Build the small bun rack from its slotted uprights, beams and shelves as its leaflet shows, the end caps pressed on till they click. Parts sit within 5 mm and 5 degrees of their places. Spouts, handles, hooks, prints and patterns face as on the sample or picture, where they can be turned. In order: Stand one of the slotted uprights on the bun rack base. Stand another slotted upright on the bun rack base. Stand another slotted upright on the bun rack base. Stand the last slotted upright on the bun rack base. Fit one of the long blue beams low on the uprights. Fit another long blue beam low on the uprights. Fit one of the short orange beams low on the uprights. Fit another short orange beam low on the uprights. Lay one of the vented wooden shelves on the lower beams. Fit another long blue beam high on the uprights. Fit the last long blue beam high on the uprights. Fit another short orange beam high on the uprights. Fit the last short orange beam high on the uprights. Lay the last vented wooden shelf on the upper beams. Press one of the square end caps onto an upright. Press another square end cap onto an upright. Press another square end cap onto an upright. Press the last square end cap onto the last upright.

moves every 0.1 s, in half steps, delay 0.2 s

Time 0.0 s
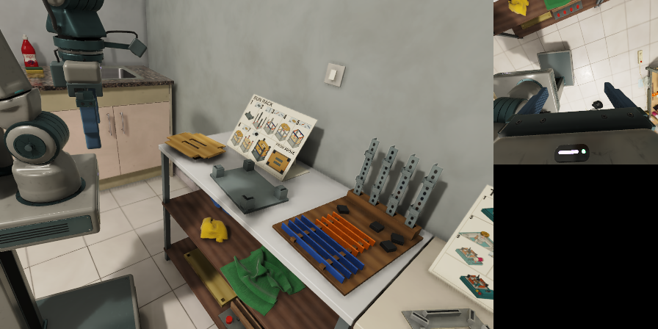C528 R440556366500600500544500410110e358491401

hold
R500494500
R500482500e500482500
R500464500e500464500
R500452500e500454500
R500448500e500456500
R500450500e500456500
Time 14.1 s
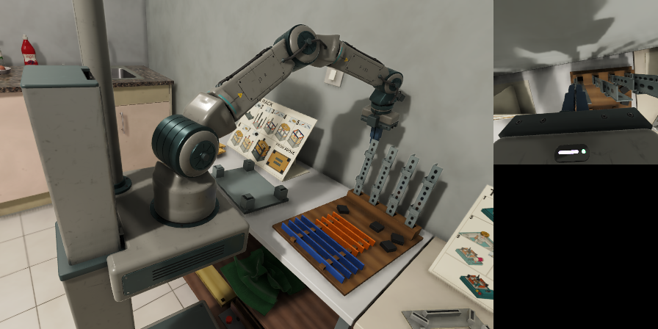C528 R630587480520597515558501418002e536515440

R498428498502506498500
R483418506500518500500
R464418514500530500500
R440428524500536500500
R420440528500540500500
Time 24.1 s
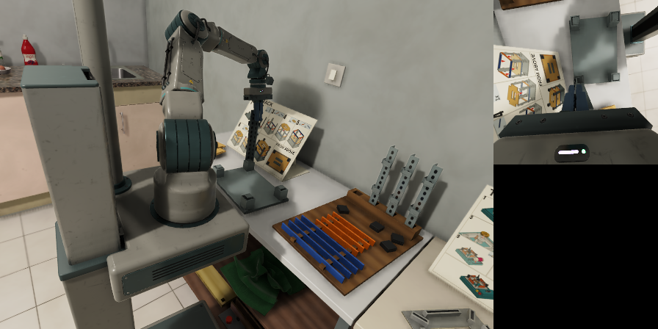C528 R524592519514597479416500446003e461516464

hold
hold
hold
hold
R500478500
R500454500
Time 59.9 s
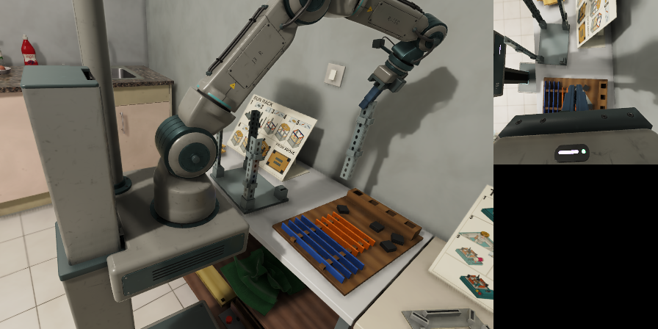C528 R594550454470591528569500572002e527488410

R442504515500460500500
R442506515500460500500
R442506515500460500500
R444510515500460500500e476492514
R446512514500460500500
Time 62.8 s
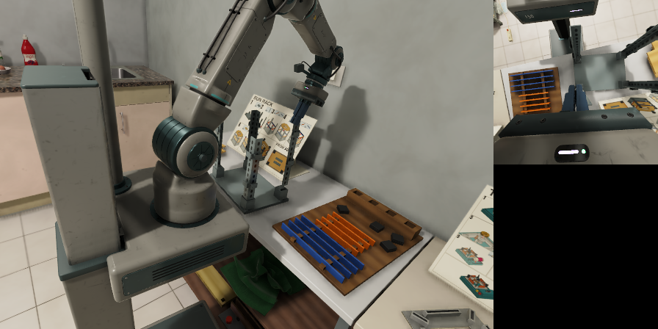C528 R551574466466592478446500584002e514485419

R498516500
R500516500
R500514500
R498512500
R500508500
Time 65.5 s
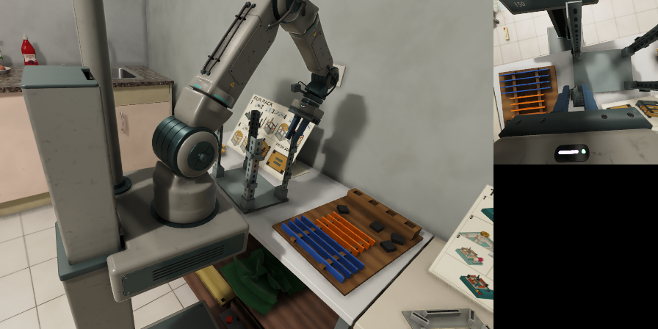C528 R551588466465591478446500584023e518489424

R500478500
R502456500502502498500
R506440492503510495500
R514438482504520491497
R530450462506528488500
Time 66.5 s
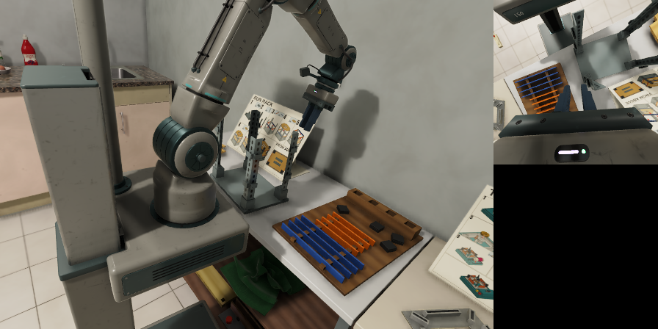C528 R561575454473596493473500596020e511480410

R531556440502536481500
R527560438500536482500
R519562440500534482500
R515562441498534482500
R513562440497536480500
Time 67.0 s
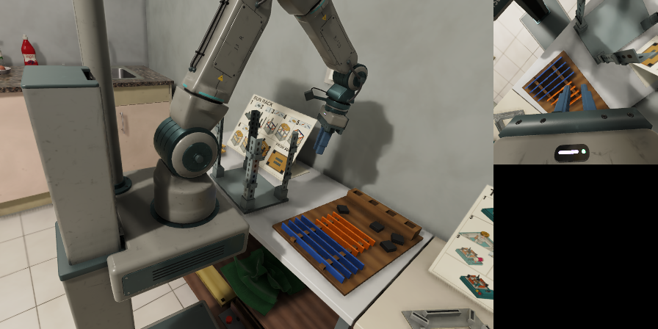C528 R570590436490599501507500600020e511479405

R508562437496536481500
R504562436494534483500e509506512
R502562438494534483500e513510520
R502560438492534483500
R499560434492536483500
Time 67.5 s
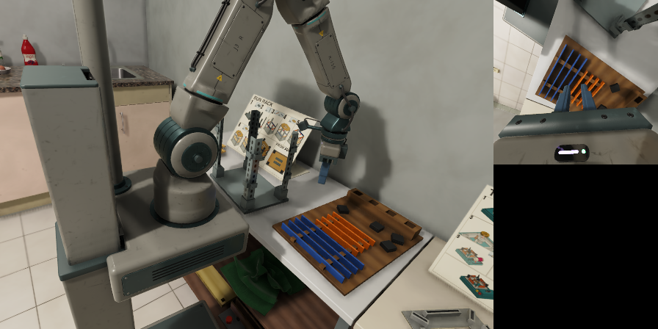C528 R572605421504600498535500594020e513480407

R497562435490536484500
R496564437489536486500
R497566441489534486500
R496568448489534486500
R496568458487532489500
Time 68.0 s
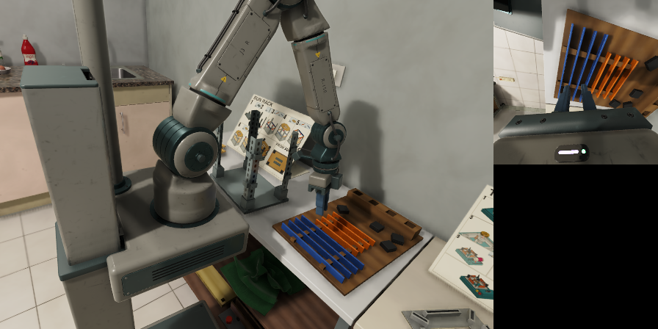C528 R572621405516598487563500578020e521487416

R497564470488528491500
R500552482490520492500
R500538490495514495500
R499522496
hold
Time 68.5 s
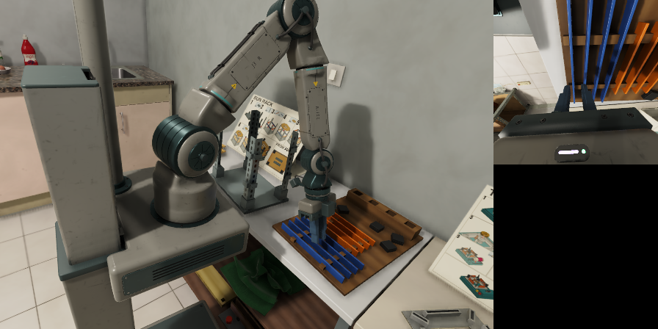C528 R572637396520594473580500560020e530501431

R500500500500500500500
hold
hold
hold
R496514501500502500500
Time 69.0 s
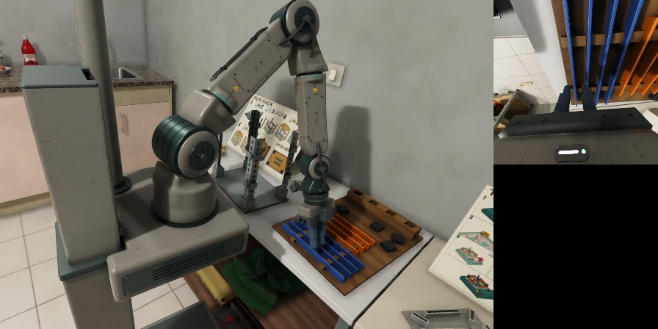C528 R572639396520594472581500559020e531502431

R494530499
R494536499500502500500
R498534498
R500526500
R500520500
R500510500
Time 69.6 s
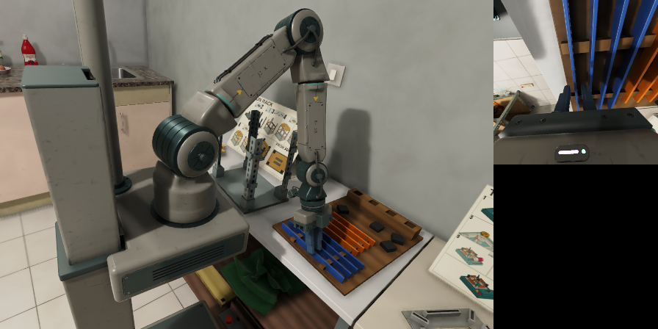C528 R571647396520594472582500557020e536509433

hold
hold
R500500500500500500479
hold
hold
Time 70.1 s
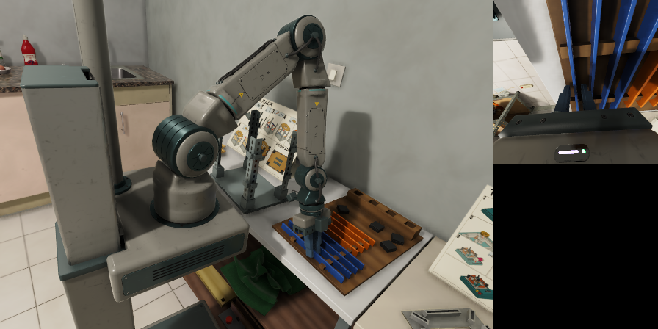C528 R571648396520594472582500557015e537510433

hold
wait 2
R498482500
R500464500
R503442503
R507428511500502500500
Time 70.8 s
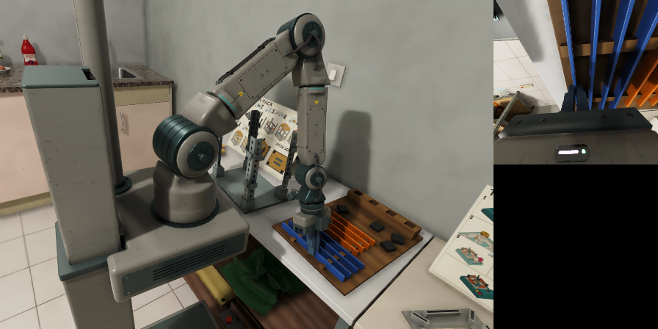C528 R571644396520594472582500557004e535507433

R514414526
R524410542e417454515
R531412556
R534418568500502500500
R535424572
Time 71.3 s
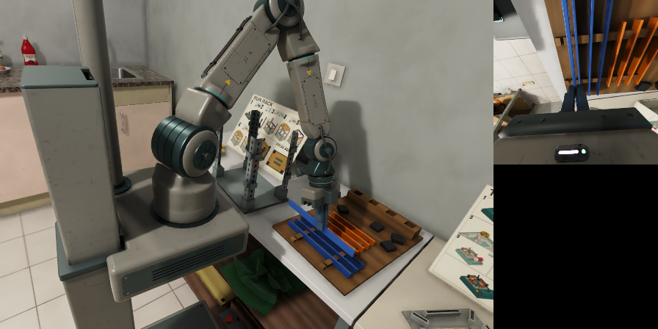C528 R575623404519594473582500557004e517494434

R536428578
R531434583
R529438590498502500500
R521444594
R514450599e474512529
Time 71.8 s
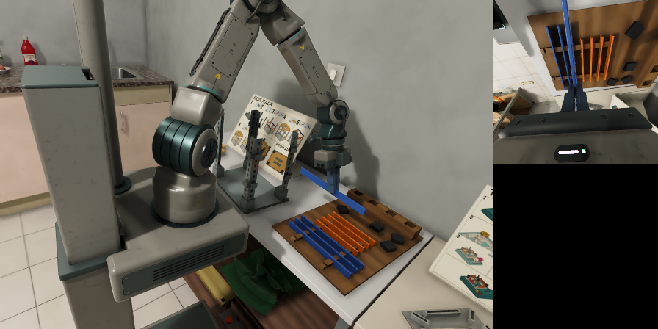C528 R584603428519594471583500556004e505491437

R503460602e472514531
R491466605e472516531
R477476604500502500500
R462486603
R451498599
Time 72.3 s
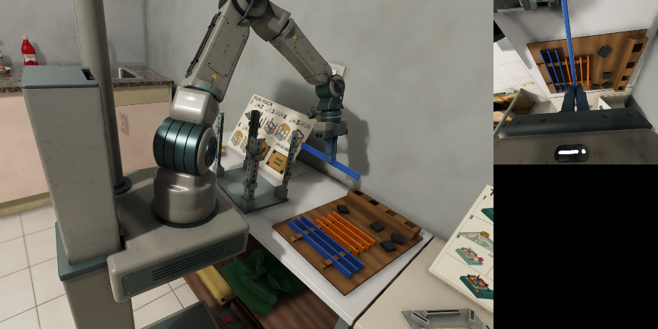C528 R582595452519594471583500555004e498495445

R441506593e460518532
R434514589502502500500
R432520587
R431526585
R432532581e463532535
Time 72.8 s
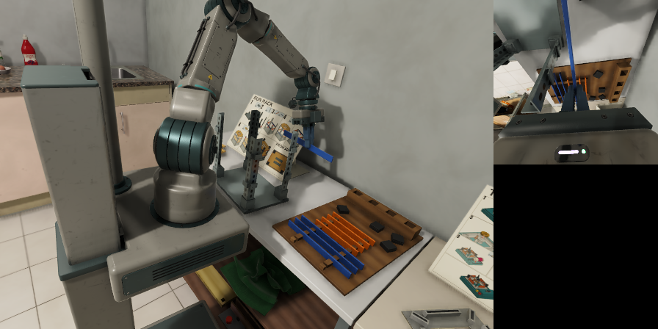C528 R564597479519594472584500554004e488500453

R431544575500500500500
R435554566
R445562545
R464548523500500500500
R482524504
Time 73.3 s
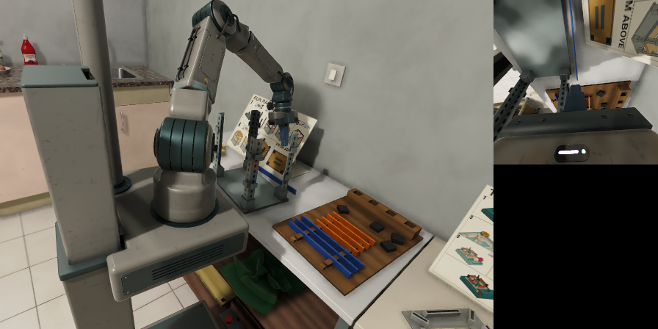C528 R548610495519594471584500554000e480509461

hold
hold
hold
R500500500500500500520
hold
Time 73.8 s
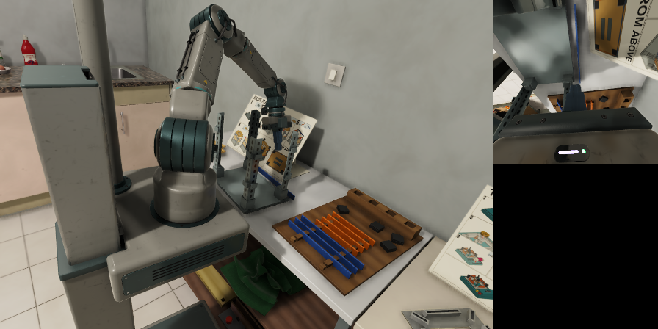C528 R547612495519594471584500554000e479510462

hold
hold
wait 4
R507526496500500500494
R515552494
R521580493
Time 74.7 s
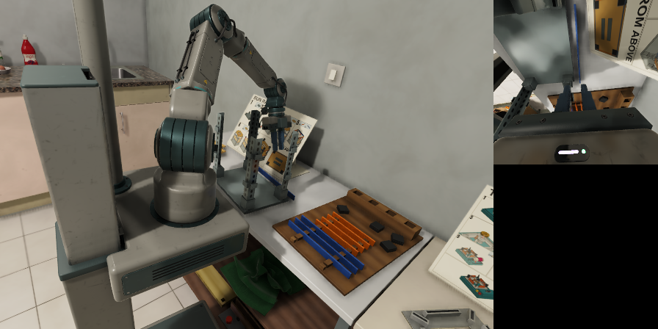C528 R547615495519594471584500554014e480511463

R521590493
R517592492e521556530
R509582496e514552526
R503564497e510540518
R500546500e507528513
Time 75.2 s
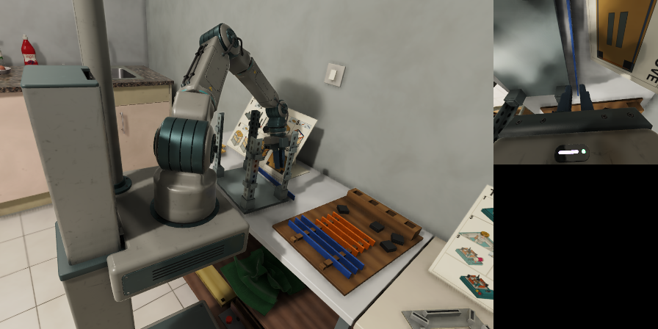C528 R551637493518594471584500554014e485524470

R500524500
R500508500
hold
hold
hold
R502514500
